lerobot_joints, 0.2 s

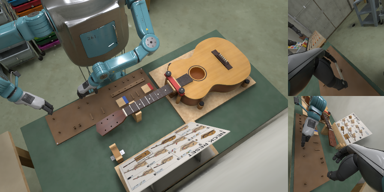R joints 118 104 -105 122 103 -63 -24, 366 -402 203, 0 0 -100, 77 64 0, 41, tips 15 19 125, 24 74 126, 6 74 125. L joints 72 -5 -90 88 69 -54 -7, 317 -195 59, 0 0 -100, 14 99 0, 47, tips 15 -3 124, 15 -88 125, 6 -44 63. Torso joints 317. Base. Camera 922 -202 1089, -38 23 -89, 52 86 0
{"right_j1.pos": 117.6, "right_j2.pos": 103.5, "right_j3.pos": -104.8, "right_j4.pos": 121.7, "right_j5.pos": 102.9, "right_j6.pos": -62.7, "right_j7.pos": -24.0, "right_grip.pos": 42, "right_thumb_x.pos": 14.9, "right_thumb_y.pos": 18.9, "right_thumb_z.pos": 124.6, "right_index_x.pos": 24.3, "right_index_y.pos": 74.4, "right_index_z.pos": 125.7, "right_middle_x.pos": 6.3, "right_middle_y.pos": 74.3, "right_middle_z.pos": 125.5, "left_j1.pos": 71.7, "left_j2.pos": -4.7, "left_j3.pos": -90.0, "left_j4.pos": 88.2, "left_j5.pos": 68.8, "left_j6.pos": -54.3, "left_j7.pos": -6.6, "left_grip.pos": 49, "left_thumb_x.pos": 15.1, "left_thumb_y.pos": -3.3, "left_thumb_z.pos": 124.5, "left_index_x.pos": 15.4, "left_index_y.pos": -87.6, "left_index_z.pos": 125.3, "left_middle_x.pos": 6.4, "left_middle_y.pos": -43.9, "left_middle_z.pos": 62.9, "t1.pos": 316.8, "forward.pos": 0.0, "left.pos": 0.0, "turn_left.pos": 0.0}

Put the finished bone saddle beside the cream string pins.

{"right_j1.pos": 117.6, "right_j2.pos": 103.6, "right_j3.pos": -104.8, "right_j4.pos": 121.6, "right_j5.pos": 102.9, "right_j6.pos": -62.8, "right_j7.pos": -24.1, "right_grip.pos": 42, "right_thumb_x.pos": 14.7, "right_thumb_y.pos": 18.9, "right_thumb_z.pos": 124.6, "right_index_x.pos": 24.2, "right_index_y.pos": 74.4, "right_index_z.pos": 125.7, "right_middle_x.pos": 6.3, "right_middle_y.pos": 74.4, "right_middle_z.pos": 125.0, "left_j1.pos": 71.7, "left_j2.pos": -4.8, "left_j3.pos": -90.0, "left_j4.pos": 88.1, "left_j5.pos": 68.8, "left_j6.pos": -54.3, "left_j7.pos": -6.6, "left_grip.pos": 34, "left_thumb_x.pos": 15.3, "left_thumb_y.pos": -12.6, "left_thumb_z.pos": 124.7, "left_index_x.pos": 15.4, "left_index_y.pos": -78.1, "left_index_z.pos": 125.4, "left_middle_x.pos": 6.3, "left_middle_y.pos": -43.9, "left_middle_z.pos": 62.8, "t1.pos": 316.8, "forward.pos": 0.0, "left.pos": 56.8, "turn_left.pos": 0.0}
